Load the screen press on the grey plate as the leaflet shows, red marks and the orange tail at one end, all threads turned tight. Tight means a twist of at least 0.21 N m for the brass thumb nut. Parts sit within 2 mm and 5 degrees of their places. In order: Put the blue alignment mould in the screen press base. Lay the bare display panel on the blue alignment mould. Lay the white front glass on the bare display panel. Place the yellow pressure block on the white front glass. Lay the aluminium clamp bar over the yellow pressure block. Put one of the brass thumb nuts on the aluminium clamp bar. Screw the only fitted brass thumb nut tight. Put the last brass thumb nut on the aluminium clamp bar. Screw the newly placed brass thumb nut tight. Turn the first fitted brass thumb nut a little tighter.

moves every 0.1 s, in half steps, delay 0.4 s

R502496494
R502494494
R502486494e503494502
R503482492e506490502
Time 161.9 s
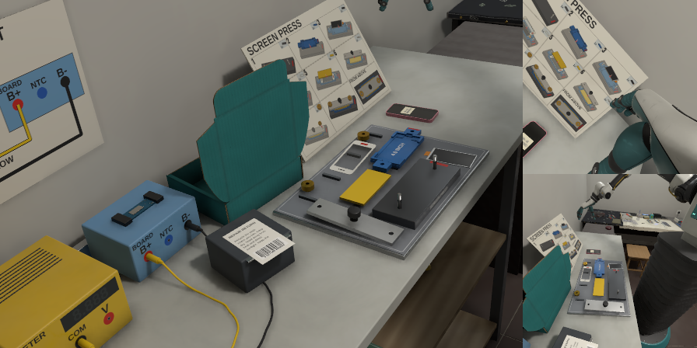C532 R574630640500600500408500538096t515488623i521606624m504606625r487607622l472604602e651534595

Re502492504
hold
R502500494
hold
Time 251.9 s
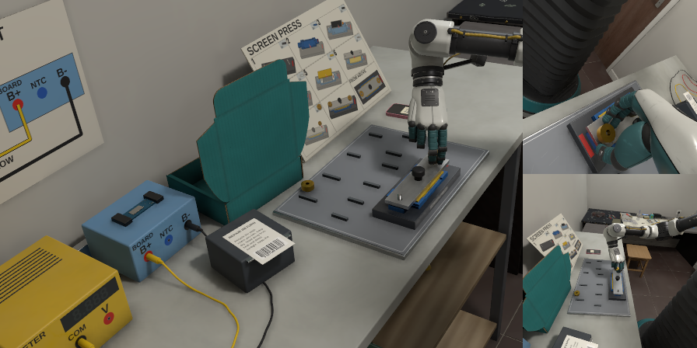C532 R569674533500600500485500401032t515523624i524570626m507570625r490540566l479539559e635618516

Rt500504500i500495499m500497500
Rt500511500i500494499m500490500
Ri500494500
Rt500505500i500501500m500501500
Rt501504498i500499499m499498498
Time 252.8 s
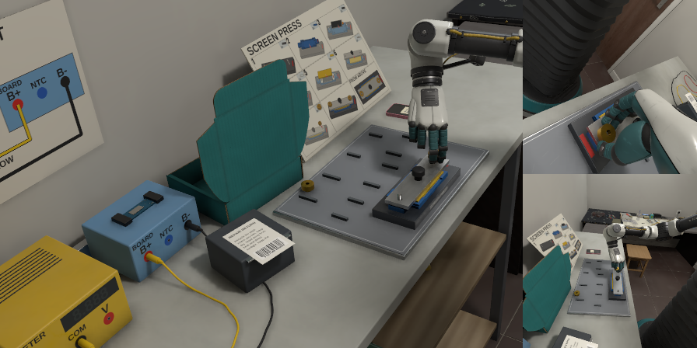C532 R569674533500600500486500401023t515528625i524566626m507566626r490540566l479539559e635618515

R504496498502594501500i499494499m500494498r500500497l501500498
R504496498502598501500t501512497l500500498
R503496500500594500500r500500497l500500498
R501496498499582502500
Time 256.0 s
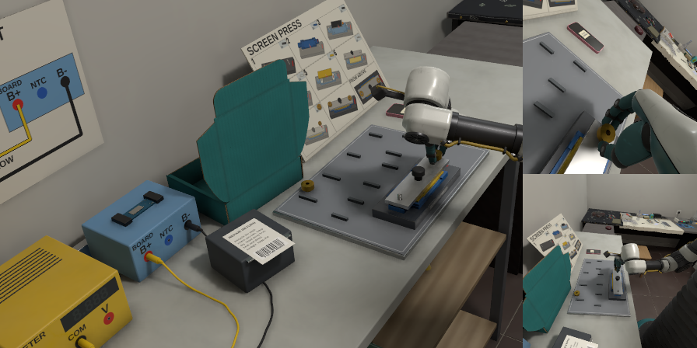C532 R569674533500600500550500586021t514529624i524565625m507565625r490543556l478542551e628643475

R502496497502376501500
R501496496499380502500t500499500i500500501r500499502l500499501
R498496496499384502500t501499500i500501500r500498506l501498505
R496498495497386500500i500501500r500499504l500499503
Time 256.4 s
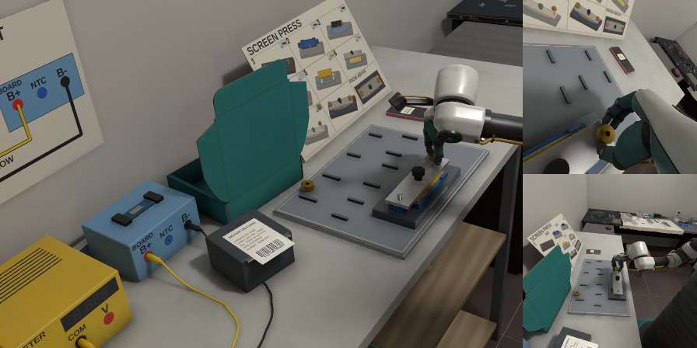C532 R569674533501600500496500600029t514524624i524568625m507568625r490543556l478542551e643641478

R496498495497400500500t501500500r500500504
R497496498499420502500r500500502l500500502
R497496498499436502500l500500502
R498496499499440502500i500499500r500499501
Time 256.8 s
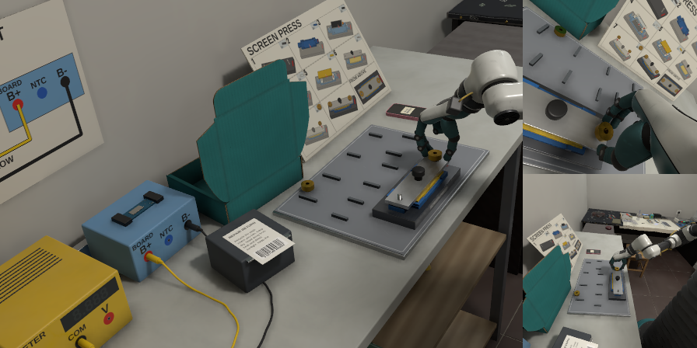C532 R570674534501600501424500565031t514524624i524570626m507569625r490542558l478541552e667622501

R500498500500442500500r500499501l500499501
R499498502500444500500
R498498499498442499500
R498496499500442500500l501500500
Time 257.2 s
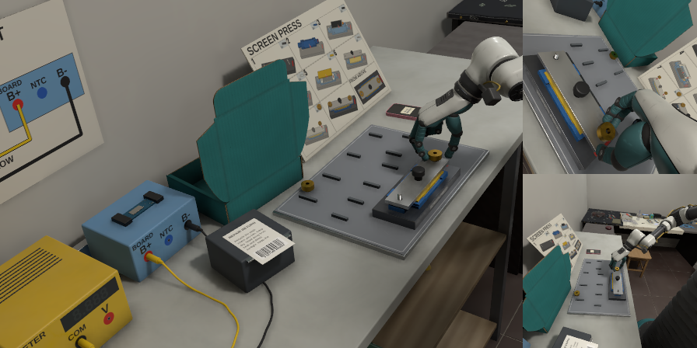C532 R570674533500600501401500512031t514524624i524570625m507569625r490541562l478541556e669599519

R500496497500438500500
R500498497501430498500
R498496496498416499500
R498498496498408499500
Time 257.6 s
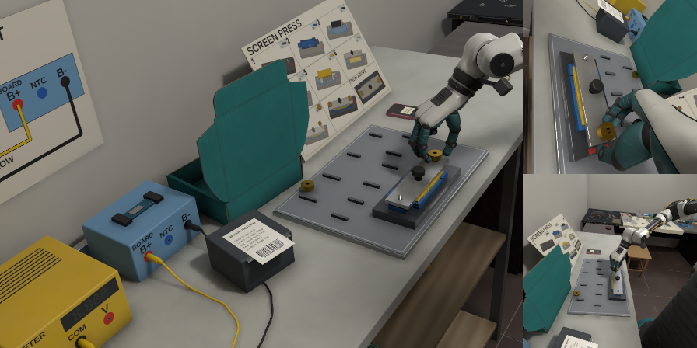C532 R570674534500600500405501468031t514524624i524570625m507570625r490540563l478540557e662594525

R498496496500402500500
R498498499501398498500r500500501l500500501
R498496499501420498500r500500502
Rl500500502
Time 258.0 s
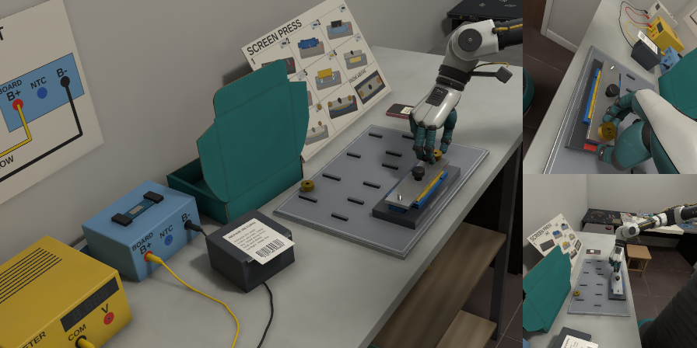C532 R570674534500600501427501432031t514524624i524570625m506570625r490540563l479540557e656603522

R503498500502488497500r500500502
R504498498
Rl500499501
Rt501507500i500493500m500494500r500500501
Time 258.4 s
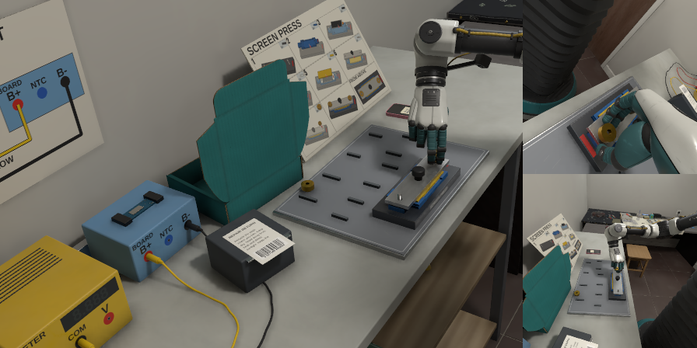C532 R569674533499600499485499401031t514524624i524569625m506570625r490540564l478540557e635618515

Rt501502500i500499500m500499500
Rt501507498i500498499m500498499r500500499l501500499
Rt501509497i499497498m500496498r500500497l501500497
R500498500500510500500t501512497i499495499m499494498
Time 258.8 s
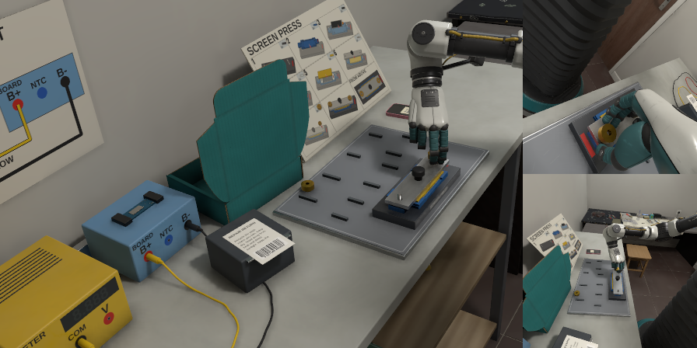C532 R569674533500600500487500401031t514524624i524569625m506570625r490540566l478540559e634619515

R501498498500542500500r500500497l501500497
R503496500500576500500i499495499r500500497
R503496500502596501500t500510497i499494498m500493498l501501498
R503498500502600501500r500500497l500500498
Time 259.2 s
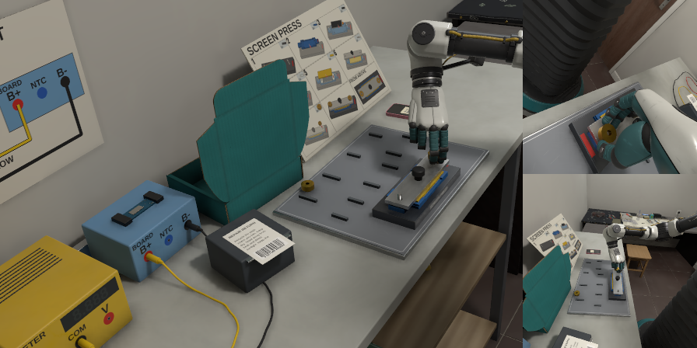C532 R569674533500600500487500401023t515529623i524566625m507568625r490540565l479539558e634619515

R501498498500592503500t500509498i499493499m500492498l500500498
R500496500499580502500r500500497l500500498
R500496500500568500500
R500498500500562500500
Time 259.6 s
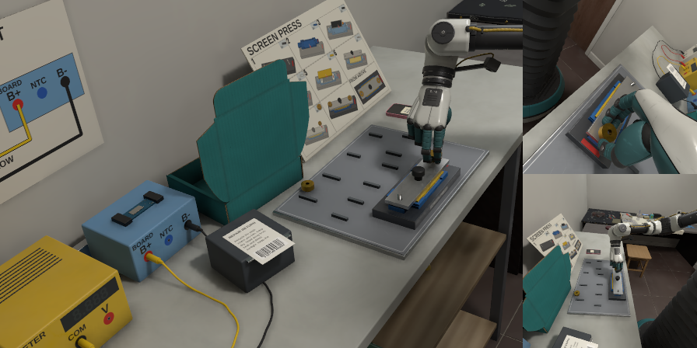C532 R570674533501600500447501415021t515531623i523566625m506568625r490540561l479539555e648611520

R500498500502560501500i499493498r499501499l500501499
R500498500502560501500
R501498498502558501500
R501496498502558501500r500501499l500501499
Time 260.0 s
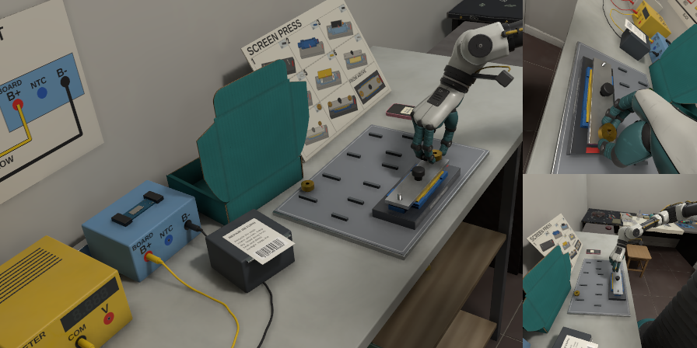C532 R570674533501600500410501456021t515531624i524566625m506568625r491540558l479540553e661596525

R500498500500568500500
R500498500500582500500
R500498500503596500500r500502499
R500498500503604500500
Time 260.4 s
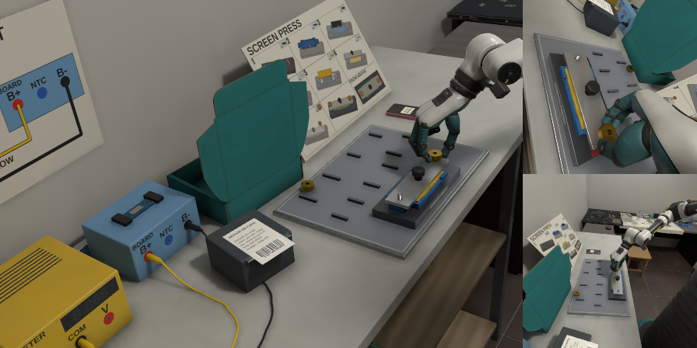C532 R570674533500600500400500494021t516531624i524566625m506567625r490541557l479541552e666595523

R500498500501610498500
R500498500501614498500
R500498500501616498500t497510497m500494498
R502498501501616498500
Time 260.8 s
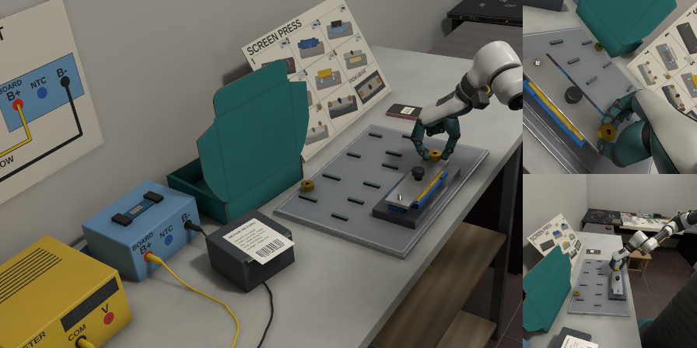C532 R569674533500600499411500545021t516531624i524566625m506567625r490542556l478541551e670612509

R502498501501616498500
R502498501500616497500
R502498501500606497500
R503496500501566496500
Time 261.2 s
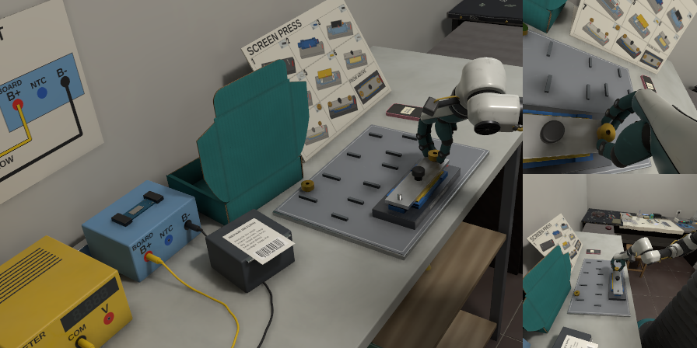C532 R569674533499600499477500597021t516530624i524565625m506566625r490543556l478541551e647640479

R504496498501526498500
R504496498501504498500t501513497i499496499m500496498
hold
hold
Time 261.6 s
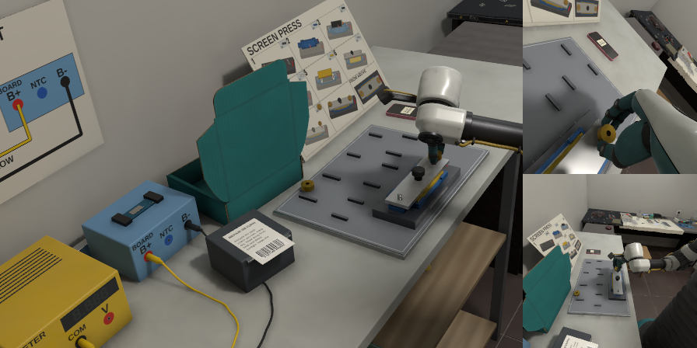C532 R569675533499600500543501590021t515529624i524564625m506565625r490543556l478541551e629643475

R504498498500496500500t500512497
R504498498500488500500t500506498i500498499m500498499
R506496499500474500500t500499500i500500499m500499500
R506498499500442500500t500497500i500502500m500502500
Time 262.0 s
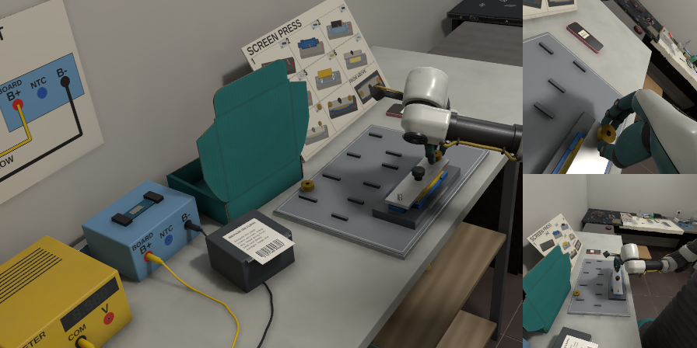C532 R569674533500600500554500584021t514529624i524564625m506566625r490543556l478541551e625643475

R504498501500408500500t499496500i500504500m500504500
R504496498500388500500t499498500
R501494498500382500500i500502500m500501500
R500496497502382501500t500499500r500499501l500499501
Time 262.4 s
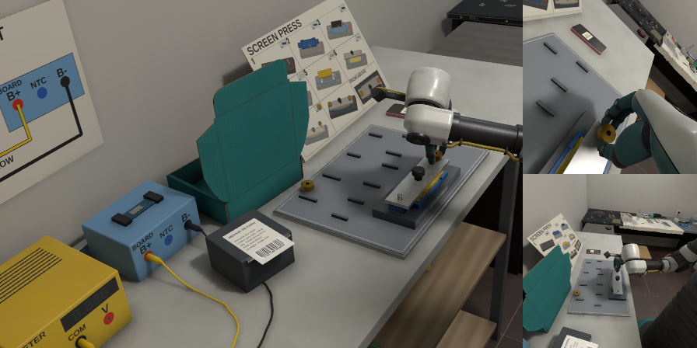C532 R569674533500600500548500588022t515528624i524565625m506566625r490543556l478541551e627643474

R500496497500382503500r500500503l501498503
R499496494499382502500i500501501m500500501r500499504l501498505
R498494493499384502500m500501501r500497504
R496496492499392502500r500498505
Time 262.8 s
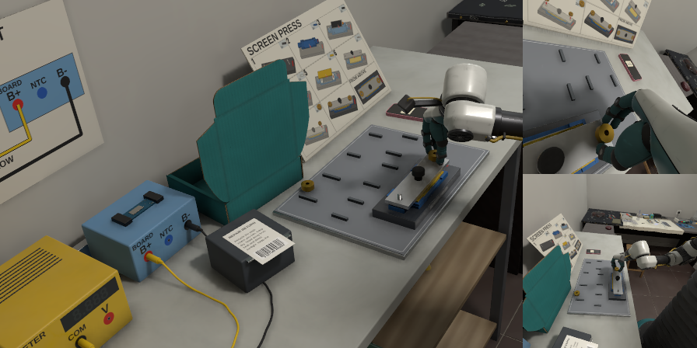C532 R570675533501600500484500599030t515525624i524569625m506570625r490543556l478541551e648640480

R496496492497400500500r500499505l500500502
R496496495497412500500
R496494495499426502500l500500502
R498496496499436502500i499499499l500500502
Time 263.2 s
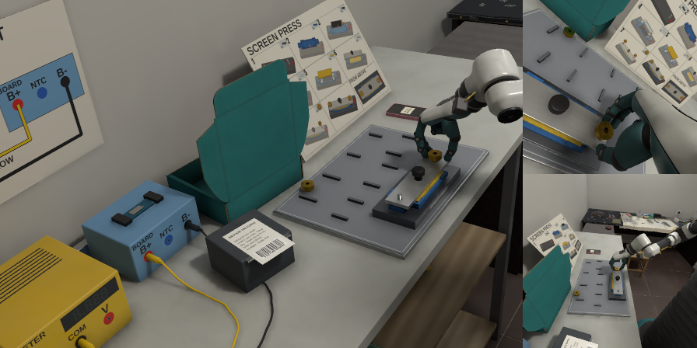C532 R570675534501600501419500559031t515524624i524570626m506569625r490541560l479539555e669619503

R498496496499440502500i499499499
R498496499500440500500i500499499
R500496497500438500500
R498496496500436500500
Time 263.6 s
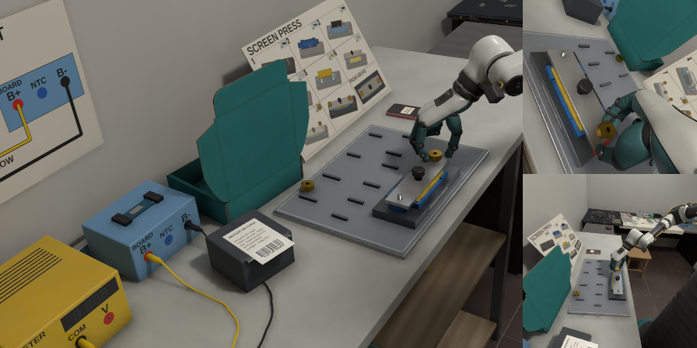C532 R570675533501600501400501497031t515524624i524570626m506570626r490540565l479539558e666595523

R498496496498434499500i500498500
R498496496498424499500i500498500
R500496497500414500500i500499500
R497498498500404500500
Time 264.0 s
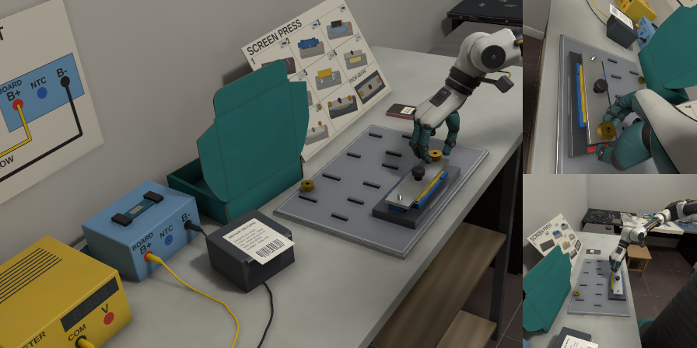C532 R570675534501600501410501457032t515524624i524571625m506570626r490540565l478539559e660596524

R498498499501400498500
R498498496500414497500
R500496497500450497500
Ri500501500r500500501
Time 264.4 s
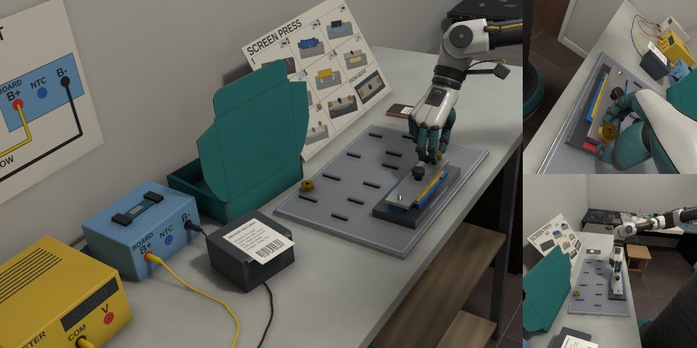C532 R570674534500600500444500417031t515524624i524570625m506570626r490540565l478539559e647611520

hold
hold
hold
hold
